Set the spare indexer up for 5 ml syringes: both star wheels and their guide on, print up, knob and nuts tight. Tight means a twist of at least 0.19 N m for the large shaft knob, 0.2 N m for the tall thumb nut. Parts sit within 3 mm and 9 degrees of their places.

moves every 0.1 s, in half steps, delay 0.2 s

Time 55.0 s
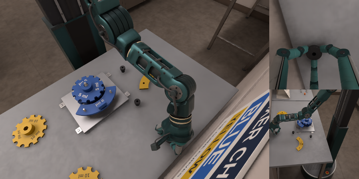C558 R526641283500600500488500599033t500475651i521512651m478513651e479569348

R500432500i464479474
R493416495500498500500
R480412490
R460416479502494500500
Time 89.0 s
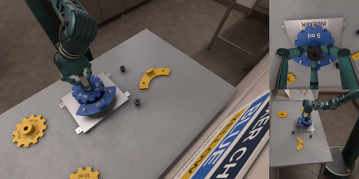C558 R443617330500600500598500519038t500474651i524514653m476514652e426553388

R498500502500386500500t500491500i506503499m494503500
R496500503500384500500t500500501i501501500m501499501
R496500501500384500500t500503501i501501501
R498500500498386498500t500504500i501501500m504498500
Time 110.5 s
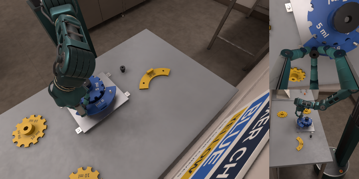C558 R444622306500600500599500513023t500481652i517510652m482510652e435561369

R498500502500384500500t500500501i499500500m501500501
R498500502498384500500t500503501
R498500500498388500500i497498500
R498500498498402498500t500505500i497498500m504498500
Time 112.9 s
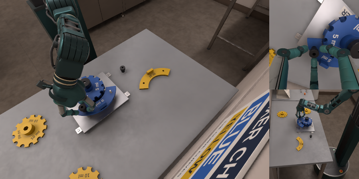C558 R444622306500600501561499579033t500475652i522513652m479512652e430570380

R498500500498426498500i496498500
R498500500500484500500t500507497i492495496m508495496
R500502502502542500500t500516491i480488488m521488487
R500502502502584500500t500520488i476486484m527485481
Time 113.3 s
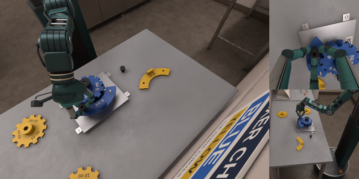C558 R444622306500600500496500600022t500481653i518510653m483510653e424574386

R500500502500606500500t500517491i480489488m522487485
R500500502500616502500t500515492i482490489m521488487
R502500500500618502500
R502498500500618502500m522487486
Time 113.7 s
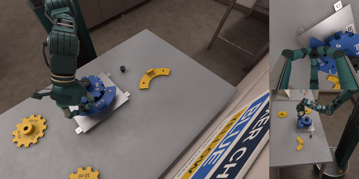C558 R444622306501600500534499594018t500483651i515509651m484509652e427572383

R502498500500614502500t500512494i486492492m517490490
R502498498500600502500t500504498i495497497m506496497
R500498498500580502500t500499500i501500500m499500500
R500498500500548502500t500499500m499501500
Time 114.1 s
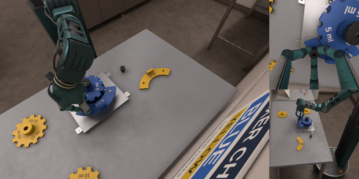C558 R444622306501600500595499530019t500483652i515509651m484509652e434564372

Rt500499500i501500500m499501500
Rt500498500i501501500m498501500
Rt500494500i505503500m495503500
Rt500493500i507504500m494503500
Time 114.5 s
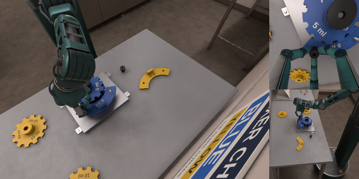C558 R444622306499600499600501492023t500481652i517510652m482510653e436558366

Rt500494500
R500500500500490500500i503502501
R500500500500462498500
R500500500500432498500
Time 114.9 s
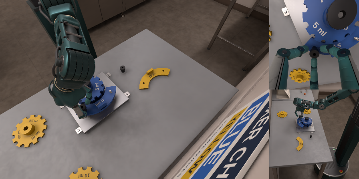C558 R444622306500600500600500492035t500475652i523513652m478513652e436558365

R500500502500406500500
R500500502500392500500
R498500502500386500500
R498500500500384500500t500503501i496498500m504498500
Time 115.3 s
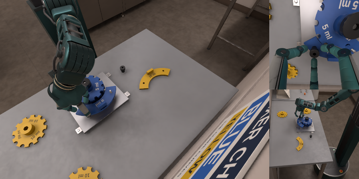C558 R444622306501600500594499535039t500473652i525514653m476514653e434564373

R498502500498384500500t500509501i491495500m509495500
R498502500498392498500t500502500i496498499m504498499
R498500500498406498500t500512495i484490492m516491492
R500498498498442500500t500504500i497498500m503498500
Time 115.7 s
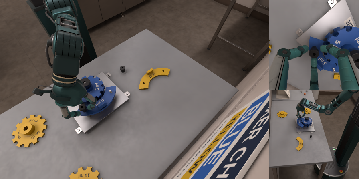C558 R444622306500600501537499593031t500476653i521512653m479512653e427572383

R500500498500502500500t500507497i492495496m508495496
R500500500502556500500t500517491i478487486m523487485
R500502500502592500500t500527483i466481473m534480472
R500500500500610500500i468482475m533481474
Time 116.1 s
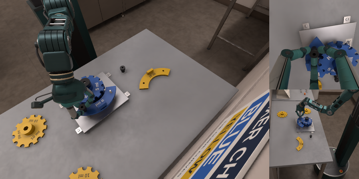C558 R444622306500600500499500600021t500481652i517510652m484509652e424574386

R502498500498616500500i468482474m534481473
R502498500500618502500i468482474
R502498500500616502500m534481472
R502498498500610502500t500516492i479488487m523487486
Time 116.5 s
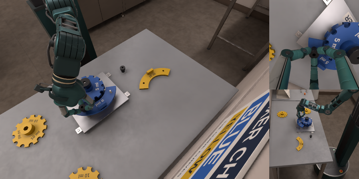C558 R444622306501600500558499582018t500483650i515508650m484509651e430570380

R500498498500594502500t500503499i496498499m504498499
R500498498502560502500t500499500i501500500m499500500
R500498498502500500500t500499500m499501500
R500500498502444500500t500499499i501500499m499501499
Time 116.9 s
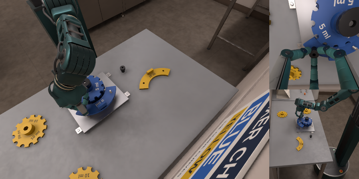C558 R444622306500600499600500509019t500482651i515509651m484509651e435561369

R500500500500408500500t500498499i501500499m498501499
R500500502500392500500t500494500i504503500m495503500
R498500502500384500500t500493501i506504501m495503501
R498500502500384500500t500501502i499500502m501500502
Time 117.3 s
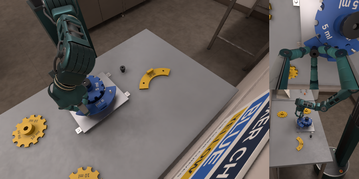C558 R444622306500600500594500535024t500480651i518510651m482510651e434564372

R498502500500384500500t500506501i498499501m503498501
R500502500500392498500t500504501m503498501
R500500500500406498500t500505500i495497500m504498500
R498500500498442498500m504498500
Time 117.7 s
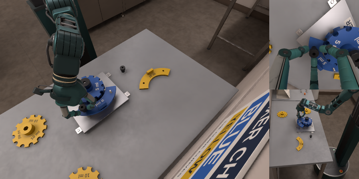C558 R444622306500600501537499593029t500478652i520512653m480511652e427572383

R498500500498502500500t500502499i498499499m502499499
R500500502500556500500t500508496i491495494m510494494
R500502502502592500500t500514493i484491490m518489489
R500500500500610500500t500517491i480489488m522487487
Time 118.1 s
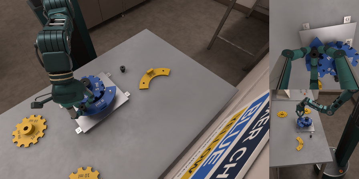C558 R444622306500600500495500600022t500481653i517510653m483510653e424574386

R502498500500616500500t500521489i476486485m526485483
R502498500500616502500t500521488i475486483m527484481
R502498498500616502500
R502498498500610502500t500513493i484491491m517490490
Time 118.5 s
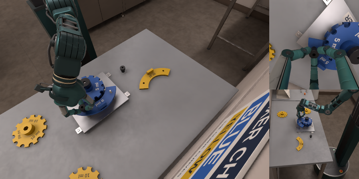C558 R444622306501600500566499575018t500483651i515509651m484509651e430570380

R500498498500594500500t500502499i497498499m503498499
R500496498502560500500t500499500i501500500m499500500
R500498498502500500500t500499500i501501500m499501500
R500500498502444500500t500498500m499501500
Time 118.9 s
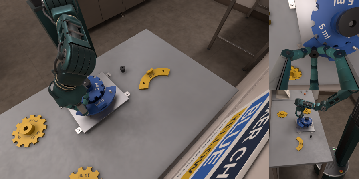C558 R444622306500600499600500509020t500482651i516509651m484509652e435561369

R500500500500406500500t500498500i501501499m498501500
R500500502500390500500t500493500i505503500m495503500
R500500502500386500500i507504500m495503500
R498500500500386500500t500503501i499499502m503498501
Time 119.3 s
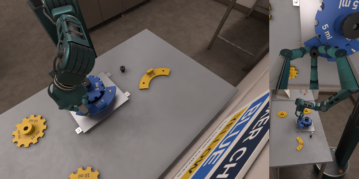C558 R444622306500600500594500535025t500479652i518510652m482510652e434564372

R498500500500384500500t500504501i496498501m503498501
R498500500498390498500t500504500m504498500
R498500500498406498500t500505500i495497500m504498500
R498500500498442498500t500506498i493496497m507496497
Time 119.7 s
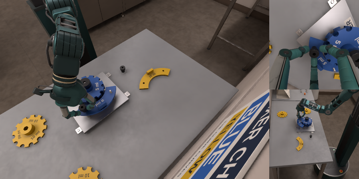C558 R444622306500600501547499588030t500477653i522512653m480511653e427572383

R500500500500502500500t500515493i482490489m519489489
R500502502502556500500i483490489
R500500502502592500500t500511494i486492492m517490490
R500498502500610500500t500514492i482490489m521488487
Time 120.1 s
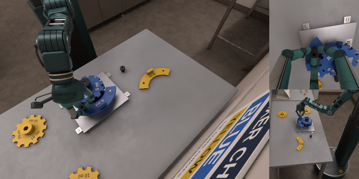C558 R444622306500600500495500600021t500482652i516509652m483510653e424574386

R502498500500616502500t500518490i478487486m524486484
R502498500500618502500t500519490i476486484m526485482
R502498500500618502500t500520489i475486483m527484481
R502498500500610502500t500512494i484491491m518490490
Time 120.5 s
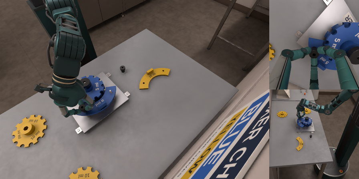C558 R444622306501600500565499576018t500483651i515509651m484509652e430570380

R502498498500596502500t500502499i497498499m503498499
R500496498500570502500t500499500i501500500m499500500
R500498498500538500500t500499500i501501500m499501500
R500498498t500498500i501501500m499501500
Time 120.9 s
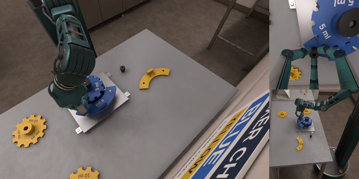C558 R444622306500600499600500509019t500483651i516509651m484509652e435561368

R500498500502502500500i501501499m498501499
Rt500493500i505503500m494503500
R500500500i506504500
Rt500494501i505503501
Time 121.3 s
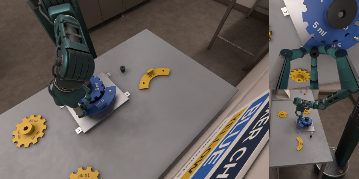C558 R444622306500600499600500492025t500480652i519511652m482510652e436558365

R500500500500490500500
R500500500500462500500m499501500
R500502502500432500500
R500502502500406500500
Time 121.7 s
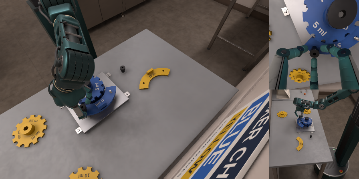C558 R444622306500600500600500495038t500473652i524514652m477513652e436558365

R500500502500392498500
R500498502500386498500
R498500502500384500500t500505500i496498500m503498500
R498500500498384500500t500510500i491495500m508495500
